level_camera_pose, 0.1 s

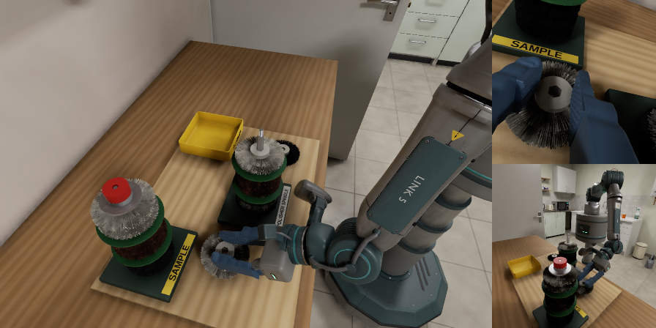R -33 522 271, -83 47 30, 33 -2 94, 33. Camera 1443, 1 74 67, 100 -1 0
R492630318417547530533498594033

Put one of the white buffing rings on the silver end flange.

R492631318417547530533498594043
